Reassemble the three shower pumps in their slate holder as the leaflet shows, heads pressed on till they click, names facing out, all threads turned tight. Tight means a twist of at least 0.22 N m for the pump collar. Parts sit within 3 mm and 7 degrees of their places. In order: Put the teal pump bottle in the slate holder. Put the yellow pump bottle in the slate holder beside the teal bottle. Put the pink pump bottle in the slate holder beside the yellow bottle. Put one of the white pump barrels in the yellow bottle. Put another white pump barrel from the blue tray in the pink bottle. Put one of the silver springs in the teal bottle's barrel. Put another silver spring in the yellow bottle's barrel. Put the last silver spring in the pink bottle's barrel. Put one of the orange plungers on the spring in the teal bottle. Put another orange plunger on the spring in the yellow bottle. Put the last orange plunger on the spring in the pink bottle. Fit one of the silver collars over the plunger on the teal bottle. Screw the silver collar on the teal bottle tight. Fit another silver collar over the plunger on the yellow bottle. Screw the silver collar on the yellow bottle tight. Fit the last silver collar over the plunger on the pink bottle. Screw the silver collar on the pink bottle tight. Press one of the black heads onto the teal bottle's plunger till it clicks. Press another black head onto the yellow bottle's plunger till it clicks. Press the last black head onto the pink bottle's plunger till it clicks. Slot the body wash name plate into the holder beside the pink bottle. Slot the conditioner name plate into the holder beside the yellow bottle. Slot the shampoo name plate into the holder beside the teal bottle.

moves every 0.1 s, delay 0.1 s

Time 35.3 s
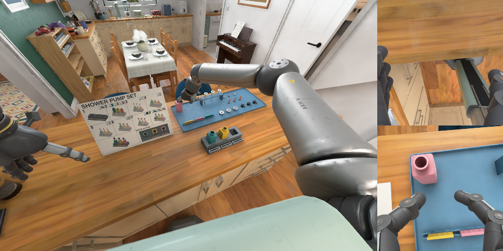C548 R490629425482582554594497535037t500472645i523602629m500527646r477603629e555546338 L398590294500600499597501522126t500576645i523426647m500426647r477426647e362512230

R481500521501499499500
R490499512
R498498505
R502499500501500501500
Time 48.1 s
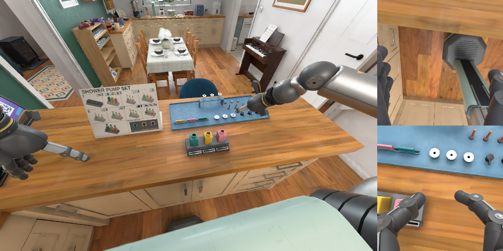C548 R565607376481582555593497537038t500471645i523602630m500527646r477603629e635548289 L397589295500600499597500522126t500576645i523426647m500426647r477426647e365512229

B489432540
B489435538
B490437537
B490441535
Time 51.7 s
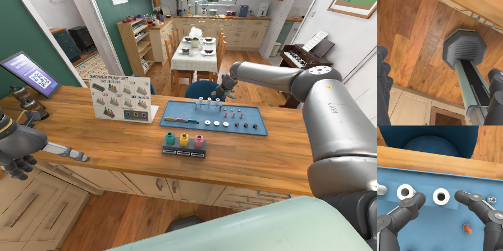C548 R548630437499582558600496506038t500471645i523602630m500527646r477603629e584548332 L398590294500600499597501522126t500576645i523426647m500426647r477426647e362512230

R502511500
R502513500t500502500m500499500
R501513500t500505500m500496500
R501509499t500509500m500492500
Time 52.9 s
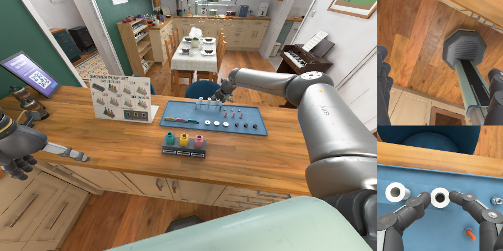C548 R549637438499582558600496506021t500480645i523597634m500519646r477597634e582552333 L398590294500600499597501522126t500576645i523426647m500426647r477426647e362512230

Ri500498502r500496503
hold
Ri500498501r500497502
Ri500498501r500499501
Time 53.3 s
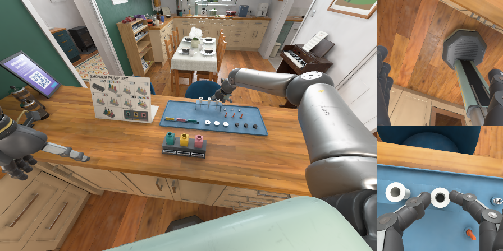C548 R549637438499582558600496506021t500480645i523593637m500519646r477591638e582552333 L398590294500600499597501522126t500576645i523426647m500426647r477426647e362512230

hold
R501499498i500497502
Rr500502498
hold
hold
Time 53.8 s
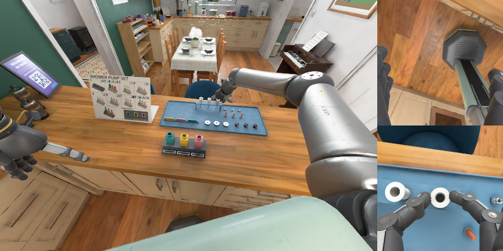C548 R549637437499582558600496506021t500480645i523589640m500519646r477591638e583552333 L398590294500600499597501522126t500576645i523426647m500426647r477426647e362512230

R500493499
R500485499
R501471499
R499460497
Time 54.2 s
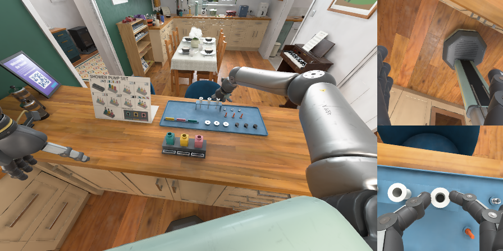C548 R549635437499582558600496506021t500480645i523588640m500519646r477589640e583550333 L398590294500600499597501522126t500576645i523426647m500426647r477426647e362512230

R490456489500502500500
R479459479499503500500
R467471469499505500500
R458485461499507499500
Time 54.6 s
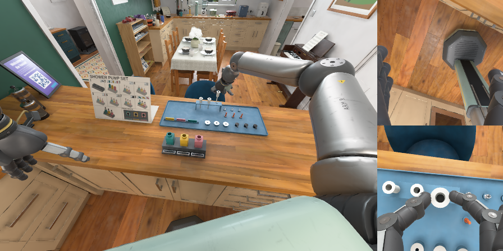C548 R545618433500582558600497504021t500480645i523588640m500519646r477589640e585541331 L398590294500600499597501522126t500576645i523426647m500426647r477426647e362512230

R454492457500507499500
R454492458500507500500
R455493457499507500500
R454493456499507500500e463483506
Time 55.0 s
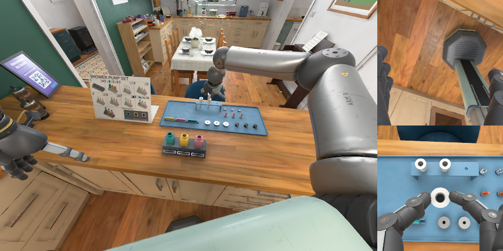C548 R527612417507582558600496494021t500480645i523588640m500519646r477589640e580537333 L398590294500600499597501522126t500576645i523426647m500426647r477426647e362512230

R454493457499506500500e455469502
R454492457499506500500e446461497
R455492456499507500500e442463493
R456492456499507500500e440468489
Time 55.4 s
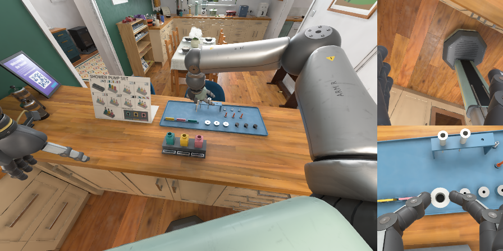C548 R507609399512582556599496485021t500480645i523588640m500519646r477589640e562525333 L398589294500600499597501522126t500576645i523426647m500426647r477426647e362511230

R456492457499507500500e439473484
R457493458499507500500e439476479
R458493458499507500500e438476472
R459494459499507500500e443485473
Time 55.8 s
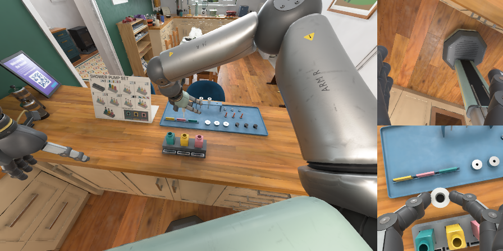C548 R488605381518582555596496474021t500480645i523588640m500519646r477589640e537512326 L398589294500600499597501522126t500576645i523426647m500426647r477426647e362511231

R466501465499505500500e454497480
R475508474499504500500e463502483
R487512486e476505490
R497513495
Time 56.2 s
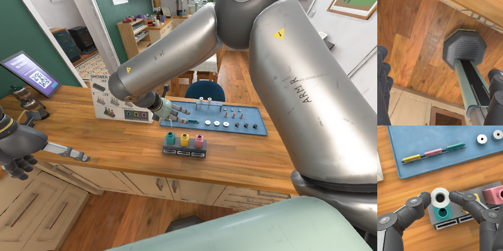C548 R473606366523582553594496466021t500480645i523588640m500519646r477589640e518508316 L398590294500600499597500522126t500576645i523426647m500426647r477426647e363511231

R501508499
R502502499
hold
hold
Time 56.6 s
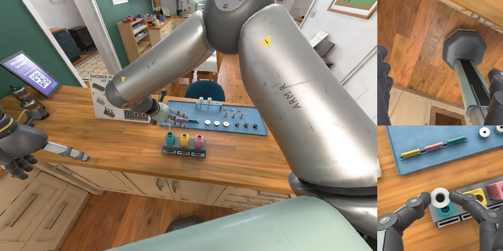C548 R471610365523582552594496465021t500480645i523588640m500519646r477589640e515509315 L398589294500600499597501522126t500576645i523426647m500426647r477426647e363511231

R501499492
R502501487
R503510485
R503520485
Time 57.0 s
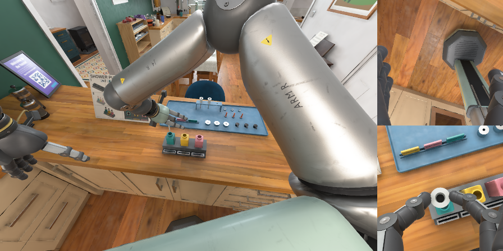C548 R471610362523582552594496466021t500480645i523588640m500519646r477589640e515509315 L398589294500600499597500522126t500576645i523426647m500426647r477426647e363511231

R502528490
R501531496t500503499
R501528498
R502522499
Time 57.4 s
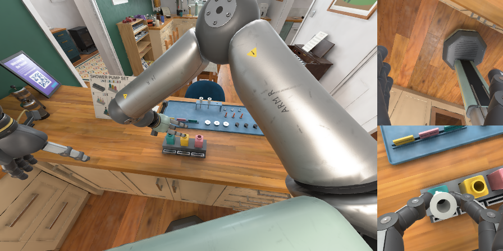C548 R472621359523582552594496466014t500483644i523588640m500515645r477589640e511515318 L398589295500600499597500522126t500576645i523426647m500426647r477426647e363511231

R502520499t500502500m500498500
R502519498t500498501i500515489m500503502r500514489
R501516498
R501512499t500499501i500510492m500501501r500509493
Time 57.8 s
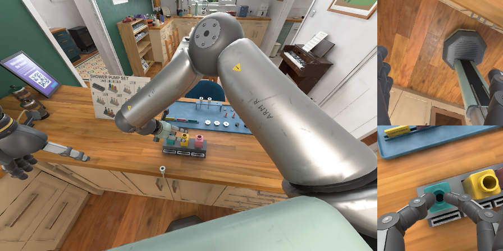C548 R472630358523582552594496466010t500485644i523591638m500512645r477591639e509521319 L398589294500600499597500522126t500576645i523426647m500426647r477426647e363511231

R501509498500500500500t500495501i500504496m500503500r500504497e499510504
R502508498t500489502m500508500r500503497
Rt500486502m500512500r500503497
Rt500484503i500501499m500510501
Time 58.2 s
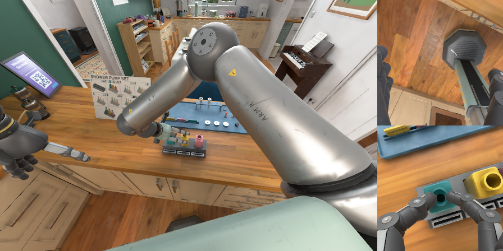C548 R472632359523581554594497465013t500486642i523601630m500517646r477600631e508524321 L398590295500600500597500522126t500576645i523426647m500426647r477426647e362511232

Rt500483504
Rt500482504
Rt500482505m500501500
Rt500481505
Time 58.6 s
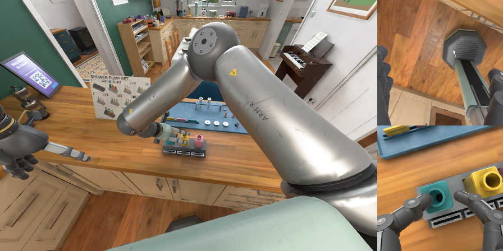C548 R472632359522581554594497465029t500480642i523602629m500526647r477602629e508524321 L398590295500600499597500522126t500576645i523426647m500426647r477426647e362511232

Rt500480505
Rt500483504
Rt500501500
Rt500509499
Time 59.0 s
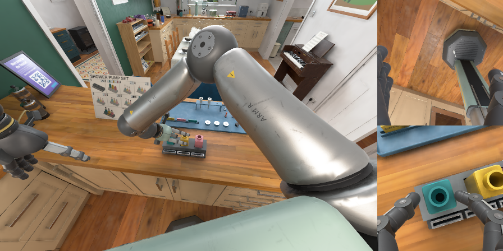C548 R472635358523582553594496466047t500462647i523602629m500527647r477602629e508525320 L398590295500600499597500522126t500576645i523426647m500426647r477426647e363511231

Rt500510498
hold
R502499499
R503499500
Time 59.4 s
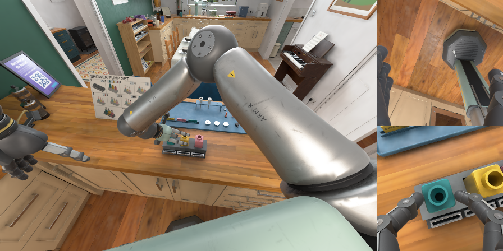C548 R472634358523582553594496466039t500470645i523602629m500527647r477602629e508525321 L398590294500600499597500522126t500576645i523426647m500426647r477426647e362511231

hold
hold
hold
R501493498
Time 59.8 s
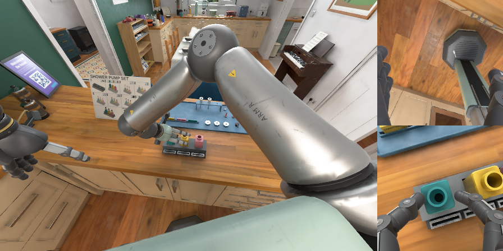C548 R472634358523582553594496466038t500471645i523602629m500527647r477602629e509525320 L398590294500600499597500522126t500576645i523426647m500426647r477426647e363511231

R503486501
R510481511500499500500
R520481523500497500500
R530489536500494500500
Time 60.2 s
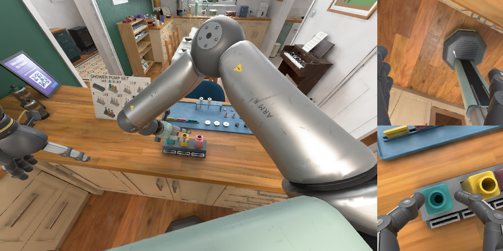C548 R474629360523582553594496466038t500471645i523602629m500527647r477602629e512521321 L398590294500600499597500522126t500576645i523426647m500426647r477426647e363511231

R537497545500493501500e548505523
R540501549500493501500e557517528
R541502550501493501500e559522525
R540501549501493500500e557524519
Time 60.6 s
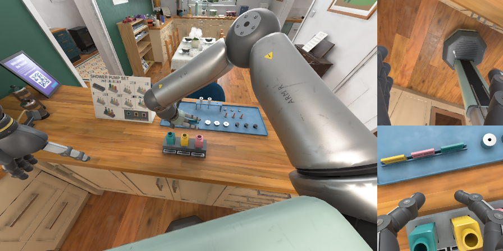C548 R488627378517582554597496475038t500471645i523602629m500527647r477603629e531521330 L398589294500600499597500522126t500576645i523426647m500426647r477426647e363511231

R539501548501493500500e552523513
R540501548501492500500e549521508
R540501548501492500500e543518504
R540501548501493501500e538520502
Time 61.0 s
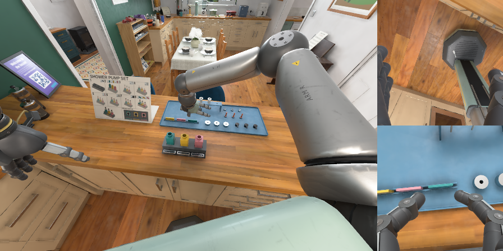C548 R504628400512582556599496486038t500471645i523602629m500527647r477603629e554531335 L398590294500600499597500522126t500576645i523426647m500426647r477426647e362512230

R541502549501493501500
R540502548501492500500e522516500
R539501548501492500500e518520500
R535501543501493501500
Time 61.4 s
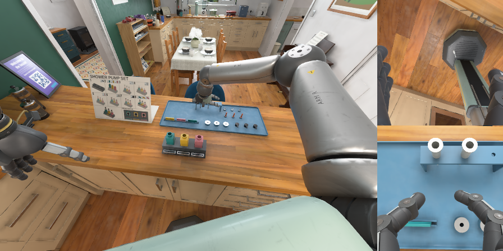C548 R521629421505582557600496497038t500471645i523602629m500527647r477603629e568537336 L398589294500600499597500522126t500576645i523426647m500426647r477426647e362512230

R530501536501494501500
R519499524501496500500
R511499514501498500500
R504499505
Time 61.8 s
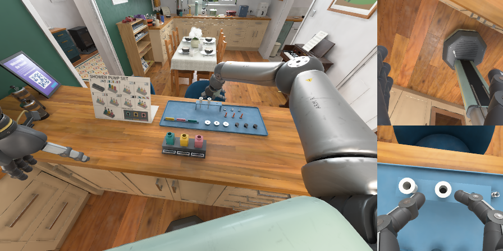C548 R533630437500582557600496505038t500471645i523602629m500527647r477603629e570543336 L398589294500600499597501522126t500576645i523426647m500426647r477426647e362512230

R502499501
R501498499500500500500
hold
hold
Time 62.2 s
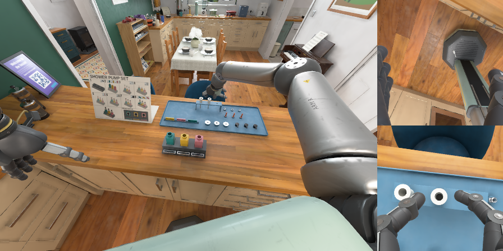C548 R535630439500582557600496506038t500471645i523602629m500527647r477603629e570544336 L398590294500600499597500522126t500576645i523426647m500426647r477426647e362512230

hold
hold
R499500499
R498500499
hold
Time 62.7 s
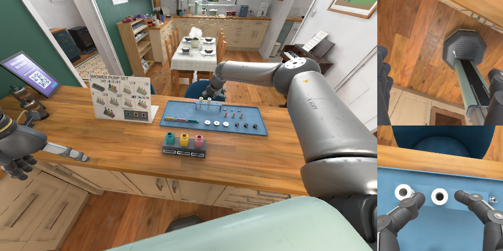C548 R534630439500582557600496506038t500471645i523602629m500527647r477603629e570544336 L398590294500600499597501522126t500576645i523426647m500426647r477426647e362512230

hold
hold
R502506499
R502512500t500502500m500498500
R502515500500499501500t500505500m500494500
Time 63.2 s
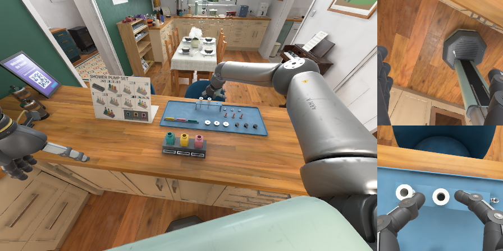C548 R534631439500582557600496506038t500471645i523602629m500527647r477603629e569545336 L398590294500600499597500522126t500576645i523426647m500426647r477426647e362512230

R502513499t500509500m500491500
R501508498500500500500t500511500m500489500
R501502498t500511500m500495500
Rt500501500m500499500
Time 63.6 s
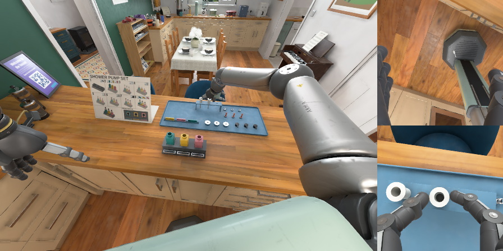C548 R534637439499582557600497507024t500478645i523602629m500519647r477603629e569548337 L398590294500600499597501522126t500576645i523426647m500426647r477426647e362512230

Rt500502498i500498502m500493497r500498502
Rt500502498i500496503m500490496r500494505
Rt500505498i500494505m500490497
Ri500494505m500492498r500494505
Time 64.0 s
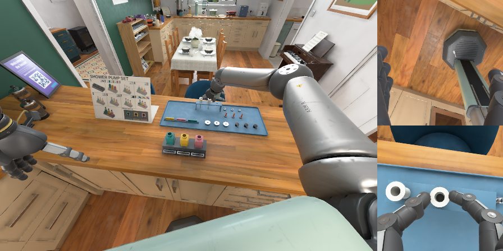C548 R535637439499582557600497506021t500479645i523601630m500518646r477601631e569548337 L398590294500600499597500522126t500576645i523426647m500426647r477426647e362512230

Ri500495504r500494505
Ri500494504r500493505
Ri500493504r500495503
R501498499
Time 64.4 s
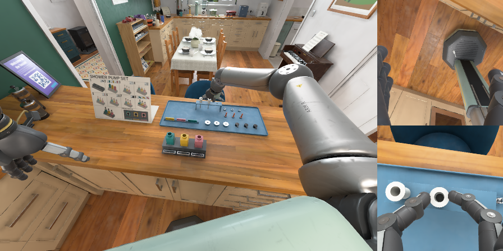C548 R534637439499582557600497506021t500479645i523594636m500518647r477593637e569548337 L398590294500600499597501522126t500576645i523426647m500426647r477426647e362512230

R501493499i500497502r500497502
R500486499
R500475499
R500465497i500498502r500498501
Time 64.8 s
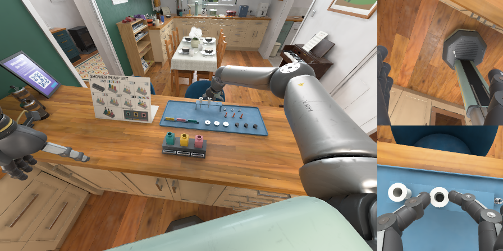C548 R534634439499582557600497506021t500479645i523589639m500518647r477589640e569547336 L398590294500600499597501522126t500576645i523426647m500426647r477426647e362512230

R496457490500501500500
R490456480500503500500
R481468466500505500500
R475482454500507500500
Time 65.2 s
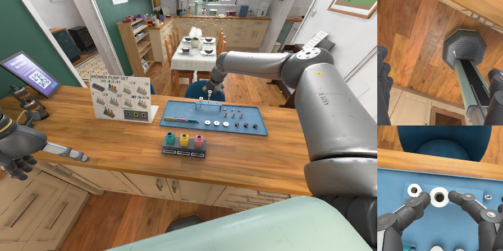C548 R531616434501582558600497503021t500479645i523587640m500518647r477587641e573534334 L398590294500600499597501522126t500576645i523426647m500426647r477426647e362512230

R472489449499508500500
R470490449499509500500
R470491449500509500500
R471492449499508500500
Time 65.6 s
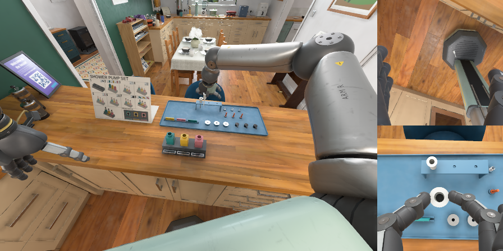C548 R521611415506582557600497493021t500479645i523587641m500518647r477587641e573529333 L398589294500600499597501522126t500576645i523426647m500426647r477426647e362512231

R470491448499508500500e472484500
R470492448499508500500e461471495
R471492447499508499500e454464490
R471491447499508499500e451465486
